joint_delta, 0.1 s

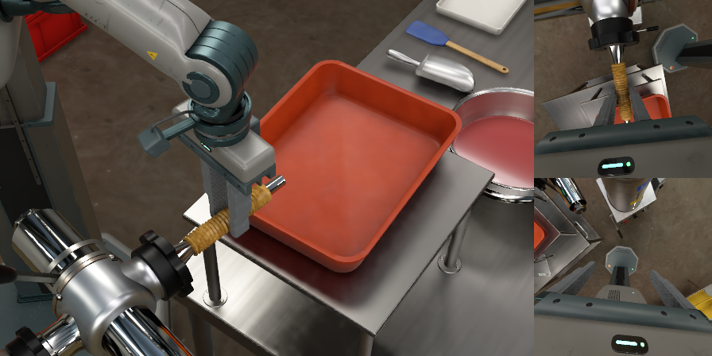R joints 140 13 -84 98 -39 97 -89, 362 28 367, 0 0 -100, 0 -100 0, 128. L joints 141 -7 130 102 38 62 65, 527 469 152, -1 0 -100, -80 -60 1, 29. Torso joints 867. Camera 1138 465 944, -65 6 -76, 11 99 -2

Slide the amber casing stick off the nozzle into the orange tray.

L500500500499500501500499
